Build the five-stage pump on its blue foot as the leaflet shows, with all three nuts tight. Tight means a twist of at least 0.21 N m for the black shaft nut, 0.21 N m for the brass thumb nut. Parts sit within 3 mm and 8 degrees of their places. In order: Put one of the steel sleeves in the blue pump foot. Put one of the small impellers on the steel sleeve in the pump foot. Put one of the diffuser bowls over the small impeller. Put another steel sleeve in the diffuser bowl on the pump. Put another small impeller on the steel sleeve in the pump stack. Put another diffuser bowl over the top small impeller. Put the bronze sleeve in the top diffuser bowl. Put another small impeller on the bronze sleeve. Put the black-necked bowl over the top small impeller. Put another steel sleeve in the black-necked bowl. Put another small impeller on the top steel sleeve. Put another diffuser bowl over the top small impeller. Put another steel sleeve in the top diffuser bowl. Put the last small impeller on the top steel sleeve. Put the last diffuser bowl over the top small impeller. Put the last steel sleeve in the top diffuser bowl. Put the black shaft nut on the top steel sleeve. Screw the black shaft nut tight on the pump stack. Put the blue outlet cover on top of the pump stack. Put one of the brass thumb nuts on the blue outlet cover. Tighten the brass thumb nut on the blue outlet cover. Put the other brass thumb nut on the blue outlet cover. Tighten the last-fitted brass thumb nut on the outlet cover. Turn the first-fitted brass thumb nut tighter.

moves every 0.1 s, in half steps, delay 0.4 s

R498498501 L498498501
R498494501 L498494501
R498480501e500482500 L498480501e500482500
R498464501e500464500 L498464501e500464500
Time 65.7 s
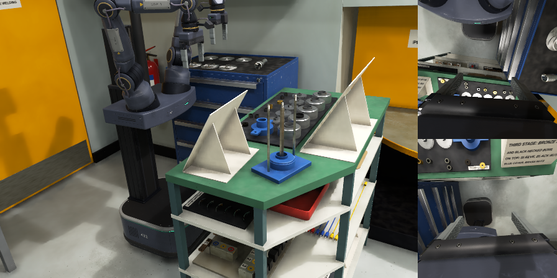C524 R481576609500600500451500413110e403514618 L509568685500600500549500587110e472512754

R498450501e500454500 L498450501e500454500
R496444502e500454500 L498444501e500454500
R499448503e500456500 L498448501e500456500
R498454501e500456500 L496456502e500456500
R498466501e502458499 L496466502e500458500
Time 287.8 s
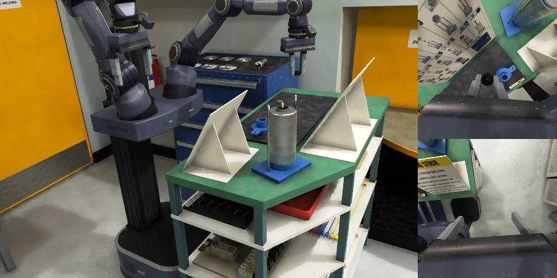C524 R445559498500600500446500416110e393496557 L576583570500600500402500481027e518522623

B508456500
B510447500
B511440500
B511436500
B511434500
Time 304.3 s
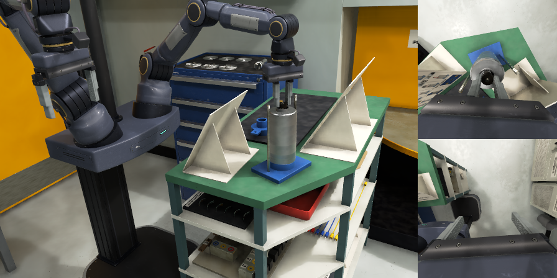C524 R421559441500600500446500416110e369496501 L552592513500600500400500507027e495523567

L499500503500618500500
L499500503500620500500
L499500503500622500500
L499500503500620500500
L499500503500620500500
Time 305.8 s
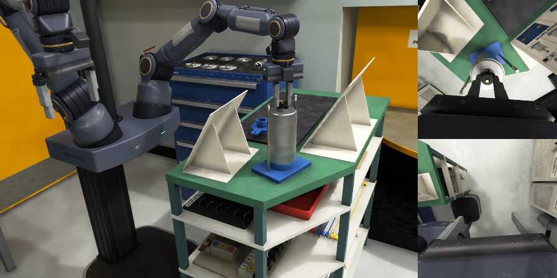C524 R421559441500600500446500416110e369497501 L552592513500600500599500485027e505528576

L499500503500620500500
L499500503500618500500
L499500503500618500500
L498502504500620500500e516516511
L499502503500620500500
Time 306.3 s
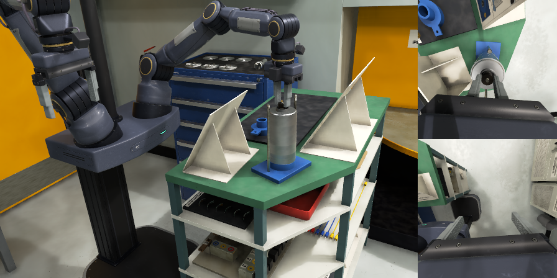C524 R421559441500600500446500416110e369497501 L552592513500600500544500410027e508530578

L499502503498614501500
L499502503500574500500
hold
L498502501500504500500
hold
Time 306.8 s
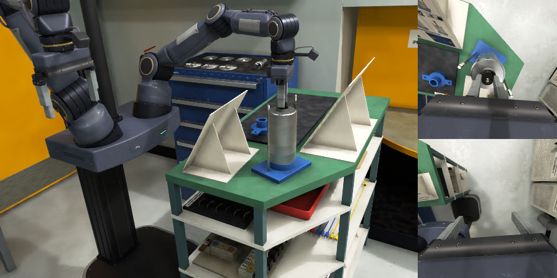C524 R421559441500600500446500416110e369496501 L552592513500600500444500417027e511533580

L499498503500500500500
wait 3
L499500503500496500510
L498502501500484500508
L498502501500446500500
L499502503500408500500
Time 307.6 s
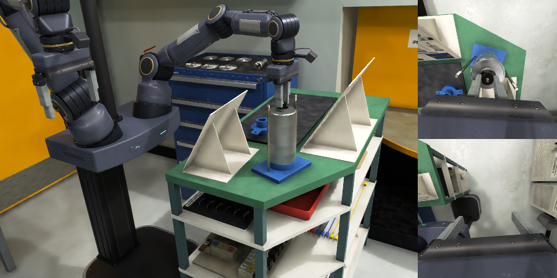C524 R421559441500600500446500416110e369496501 L552592513500600500434500425027e511534580

L499502503500386500500
L497498502500382500500
L497496502499380498500
L498498501499380498500
L498498501500382500500
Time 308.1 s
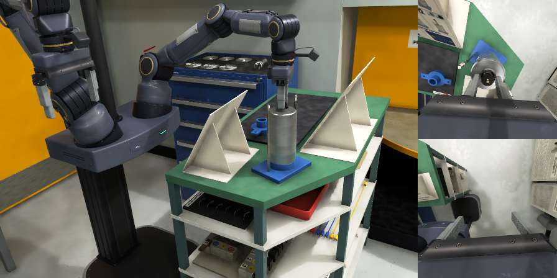C524 R421559441500600500446500416110e369496501 L552592513500600500494500400035e510532579

L499498503500380500500
L499498503500382500500e493496493
L499498503500382500500
L499498503500380500500
L497498502500382500500
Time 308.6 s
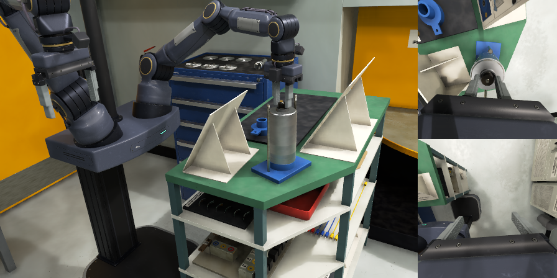C524 R421559441500600500446500416110e369496501 L552592513500600500584500446035e507529577

L497498502500384500500
L499500503500382500500
L499498503500382500500
L499498503500382500500
L498498501499382498500
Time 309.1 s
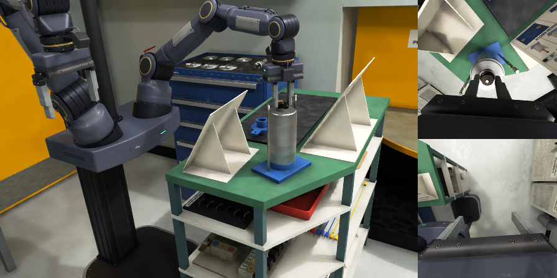C524 R421559441500600500446500416110e369496501 L552592513500600501592500538035e504527575

L498500501499380498500
L497500502500380500500
L498498504500382500500e495498491
L499498503500382500500
L499498503499382498500
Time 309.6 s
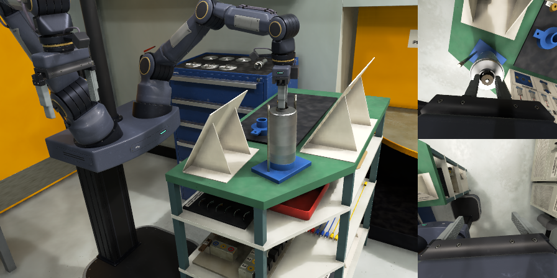C524 R421559441500600500446500416110e369496501 L552592513500600500512500599035e500525572

L499500503499382498500
L499498503500380500500
L499498503498380501500
L499498503500382500500
L498498504499380498500
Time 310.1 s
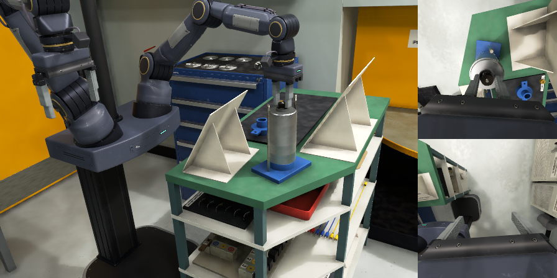C524 R421559441500600500446500416110e369496501 L552592513500600500420500559035e498524569

L498498501500388500465
L498498501500426500500
L499500503500474500500
L499500503500538500500
L499500503500590500500
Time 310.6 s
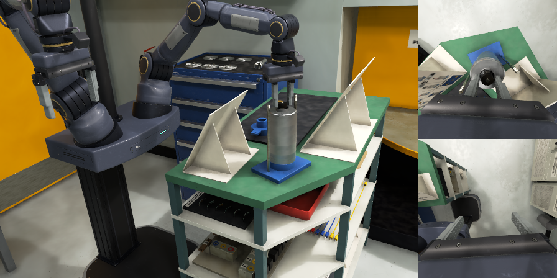C524 R421559441500600500446500416110e369496501 L552592513500600500412500453035e494523565

L499500503500616500500
L499500506500620500500
L498500504500622500500
L499500503500618500500
L499500503500618500500
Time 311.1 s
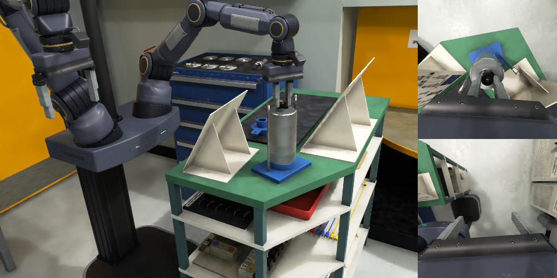C524 R421559441500600500446500416110e369496501 L552592513500600500400500496027e495523566

L499500503500620500500
L499500503500618500500e519510516
L499500503500620500500
L499500503500618500500
L499500503500618500500
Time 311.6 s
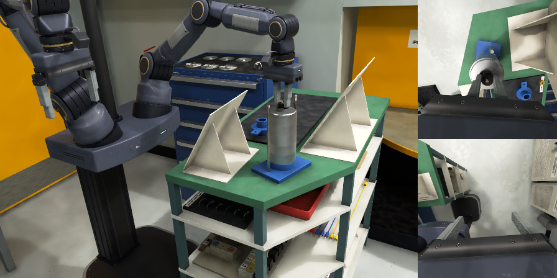C524 R421559441500600500446500416110e369496501 L552592513500600500449500586027e498524570

L499500503500618500500
L499500503500618500500
L498500504500620500500
L498500504500620500500
L499500503500620500500
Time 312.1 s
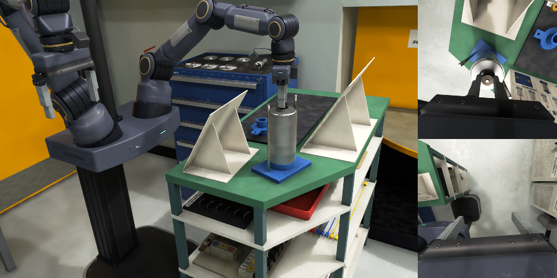C524 R421559441500600500446500416110e369496501 L552592513500600500560500580027e502526574

L499500503500622500500
L498500501500620500500
L499500503500620500500
L498500501500620500500
L498502501500620500500
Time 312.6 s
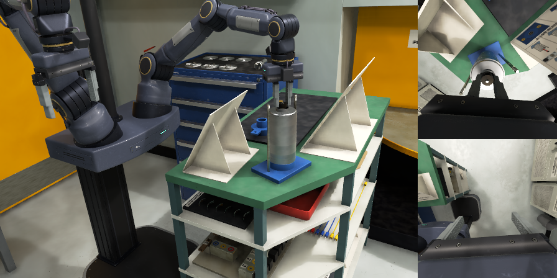C524 R421559441500600500446500416110e369496501 L552592513500600500600500497027e505528576

L499502503500620500500e515516509
L499502503500622500500
L499502503500620500500
L497502502500620500500
L497502502500620500500
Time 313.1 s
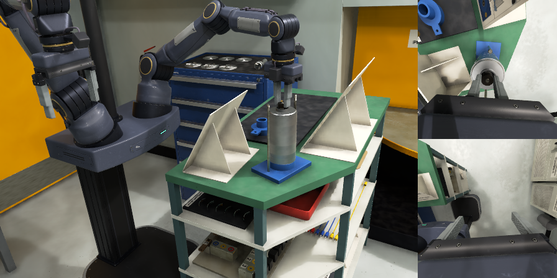C524 R421559441500600500446500416110e369496501 L552592513500600500544500410027e508530578

L499502503500610500500
L499502503500574500500
L499502503500528500500
hold
hold
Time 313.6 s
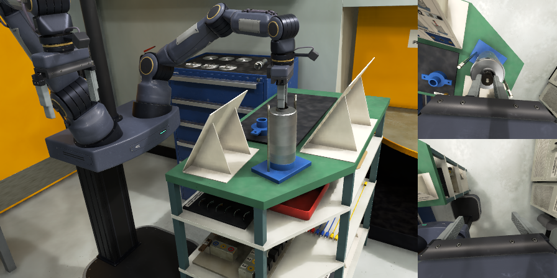C524 R421559441500600500446500416110e369496501 L552592513500600500444500417027e511533580

L499498503500500500500
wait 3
L499500503500496500510
L498502504500484500508
L498502504500446500500
L498502501500406500500
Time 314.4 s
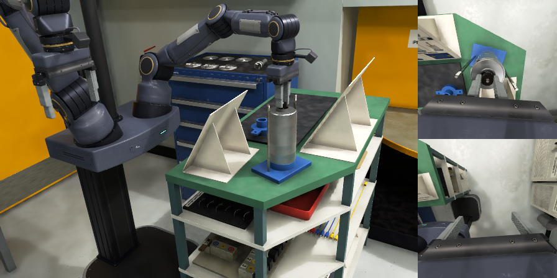C524 R421559441500600500446500416110e369496501 L552592513500600500434500425027e511533580

L498498501499384498500
L498496501499380498500
L499498503500378500500
L499498503500380500500
L499498503500380500500
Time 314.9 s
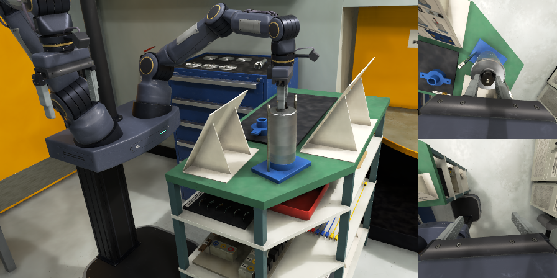C524 R421559441500600500446500416110e369496501 L552592513500600500496500400035e509532579

L499498503500382500500
L498498501500380500500
L497498502500378500500e493496493
L497498502500378500500
L499500503500380500500
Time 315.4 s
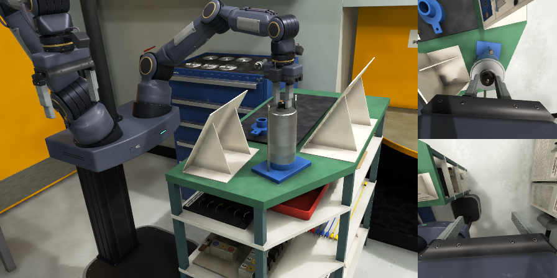C524 R421559441500600500446500416110e369496501 L552592513500600500586500449035e506528577

L499498503500382500500
L499498503500380500500
L499498503500378500500
L499500503500376500500
L497500502500378500500
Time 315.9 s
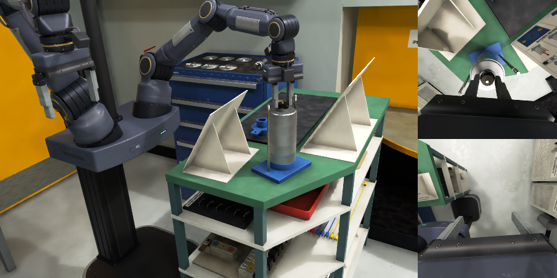C524 R421559441500600500446500416110e369496501 L552592513500600500591500542035e504527575

L498498504500380500500
L499498503499382498500
L499498503499386498465
L498498501500424500500
L499498503500474500500
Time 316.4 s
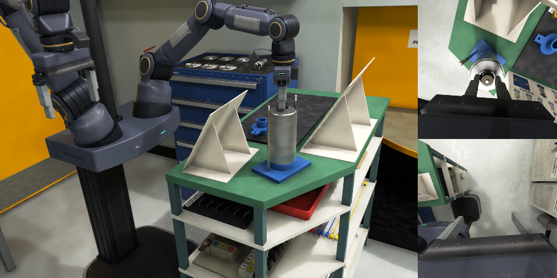C524 R421559441500600500446500416110e369496501 L552592513499600500505500600035e500525571

L498500501500540500500
L498500501500592500500
L499500503500618500500
L500500504500622500500
L498500504500618500500e519510516
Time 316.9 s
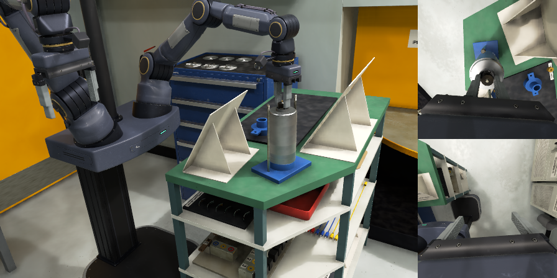C524 R421559441500600500446500416110e369496501 L552592513500600500471500596026e499524570

L499500503500612500500
L499500503500602500500
L499500503500588500500
L498500504500580500500
L498500504500572500500
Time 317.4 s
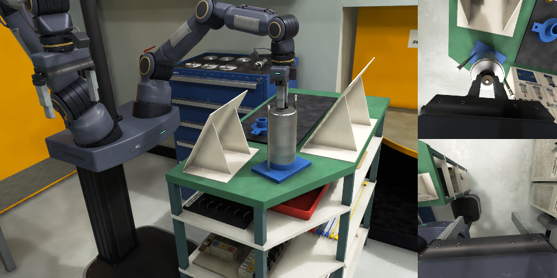C524 R421559441500600500446500416110e369496501 L552592513500600500561500579026e502526574

L499500503500566500500
L499500503500560500500
L499500503500556500500
L499500503500554500500
L499500503500554500500
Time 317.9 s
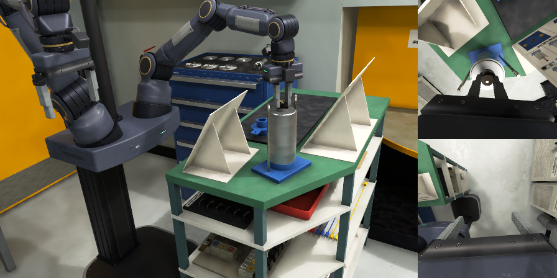C524 R421559441500600500446500416110e369496501 L552592513500600500598500521026e504527576

L499500503500556500500
L498500504500556500500
L498500504500556500500
L499500503500556500500
L499500503500556500500
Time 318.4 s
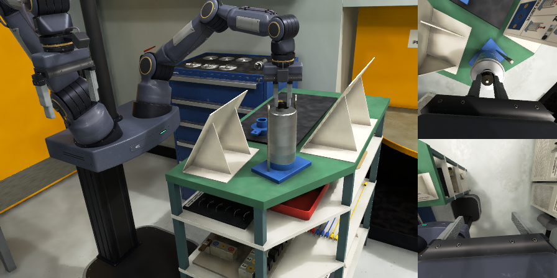C524 R421559441500600500446500416110e369496501 L552592513500600500594500466026e506528577

L499500503500556500500
L499500503500556500500
L499500503500556500500
L499500503500554500500
L499500503500554500500
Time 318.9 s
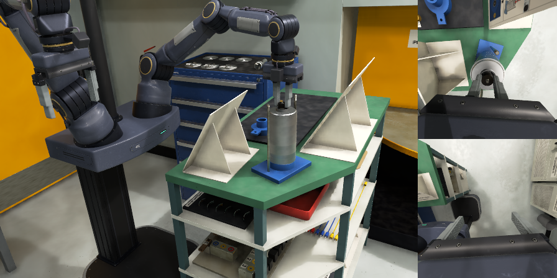C524 R421559441500600500446500416110e369496501 L552592513500600500570500429026e507529578

L499500503500556500500
L499500503500556500500
L498500504500556500500
L498500504500556500500
L499500503500556500500
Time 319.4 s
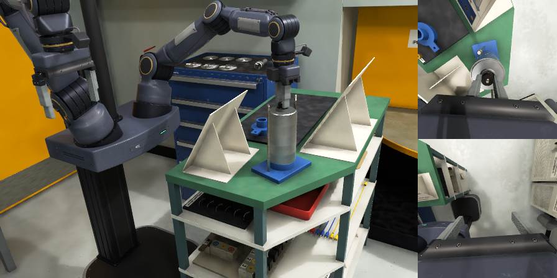C524 R421559441500600500446500416110e369496501 L552592513500600500528500404026e508530578

L499500503500554500500
L499500503500554500500
L499500503500556500500e509512504
L499500503500554500500
L499500503500550500500
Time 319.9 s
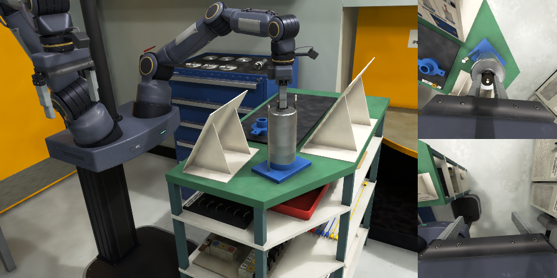C524 R421559441500600500446500416110e369496501 L552592513500600500473500404026e509531579

L498500504500542500500
L498500504500526500500
hold
hold
L498500501500498500510
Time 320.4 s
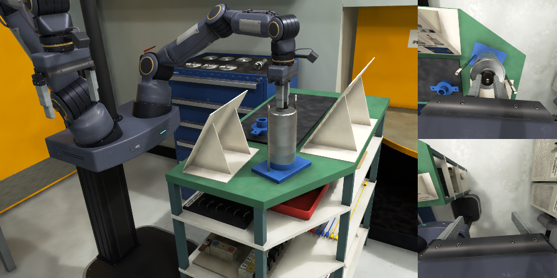C524 R421559441500600500446500416110e369496501 L552592513500600500437500422026e511533580

L498500501500498500509
hold
hold
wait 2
L499498503499494498500
L499498503499460498500
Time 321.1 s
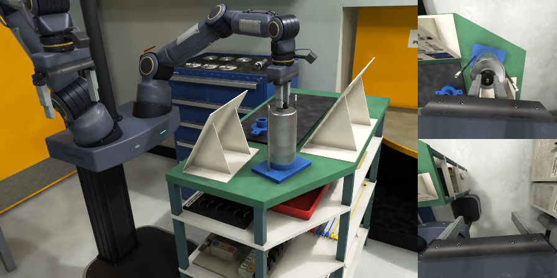C524 R421559441500600500446500416110e369496501 L552592513500600500434500425035e511533580

L499498503500424500500
L498498501500404500500
L498498501500400500500
L497498502500400500500
L498498504500400500500
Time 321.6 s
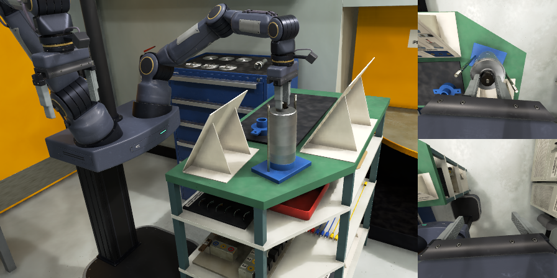C524 R421559441500600500446500416110e369496501 L552592513500600500449500414035e510532580

L499498503500402500500
L499498503500400500500
L499498503500398500500e497500495
L498498501499404498500
L499500503500438500500
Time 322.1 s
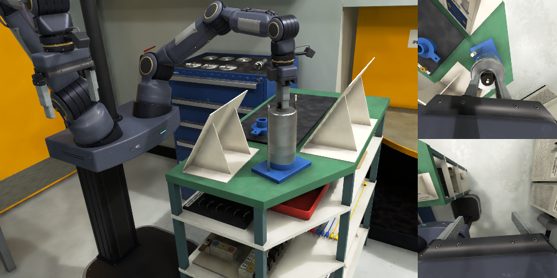C524 R421559441500600500446500416110e369496501 L552592513500600500535500406035e508530578

hold
hold
hold
L499498503499500498465
hold
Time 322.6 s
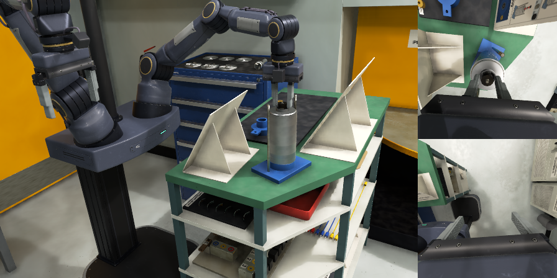C524 R421559441500600500446500416110e369496501 L552592513500600500588500453035e507529577

L499498503500500500500
hold
hold
hold
L497498502500504500500
L497498502500518500500
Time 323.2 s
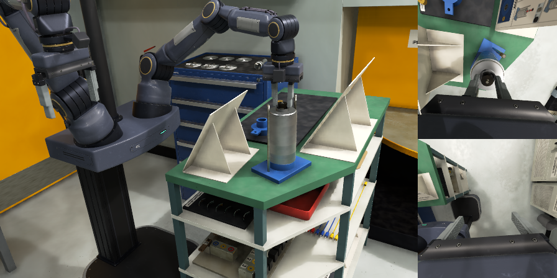C524 R421559441500600500446500416110e369496501 L552592513500600500588500453028e507529577

L498498501500534500500
L499498503500542500500
L499498503500544500500
L499498503500546500500
L498498501500546500500
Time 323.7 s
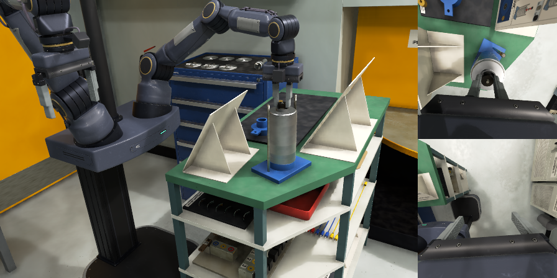C524 R421559441500600500446500416110e369496501 L552592513500600501582500443027e507529577

L498498501498544501500
L497498502498544501500
L499500503499544498500
L499500503499544498500
L499498503500544500500
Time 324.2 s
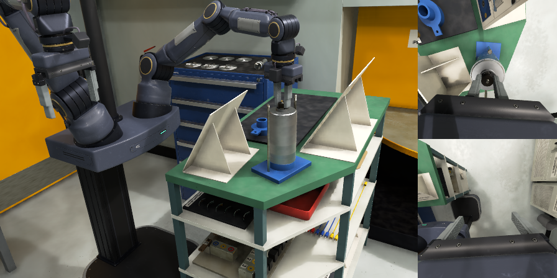C524 R421559441500600500446500416110e369496501 L552592513500600501556500417027e508530578

L498498504500542500500
L498498501500544500500
L498498501500544500500
L499498503500544500500
L498498504500544500500
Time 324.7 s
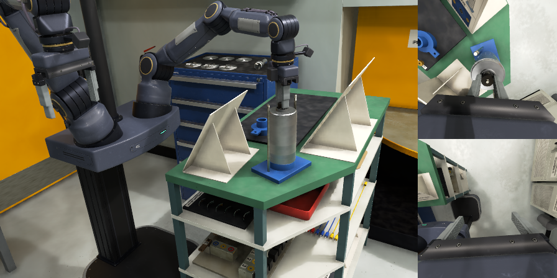C524 R421559441500600500446500416110e369496501 L552592513500600500520500402027e509531579

L498500504500544500500
L499500503500544500500
L499500503500544500500
L497498502500544500500
L497498502500544500500
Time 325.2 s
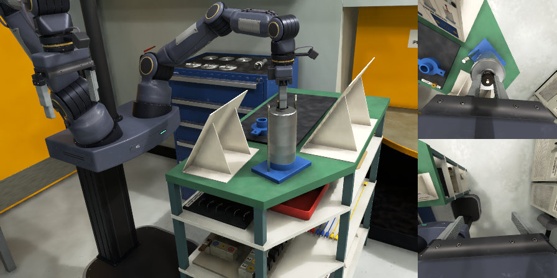C524 R421559441500600500446500416110e369496501 L552592513500600500480500402027e510532579

L499498503500540500500
L499498503500526500500
hold
hold
L498498504500500500510
